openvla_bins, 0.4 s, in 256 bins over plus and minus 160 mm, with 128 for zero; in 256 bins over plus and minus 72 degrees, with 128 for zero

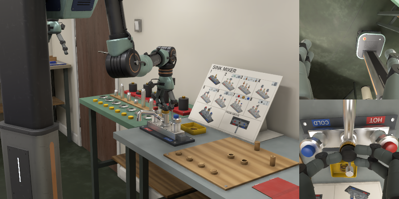R 68 42 1586, 1 97 24, -55 -20 81, 19, tips 0 -20 128, 12 16 130, -12 15 129. L -477 -245 1864, 0 97 24, 87 12 -48, 126, tips 0 75 145, 12 -74 147, -12 -74 147. Base. Camera 531, 0 -97 -24

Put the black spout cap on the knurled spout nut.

129 121 126 128 128 128 7 128 128 128 128 128 128 128 128 128 129 128 129 128 128 128 255 128 128 128 128 128 128 128 128 128 128 128 128
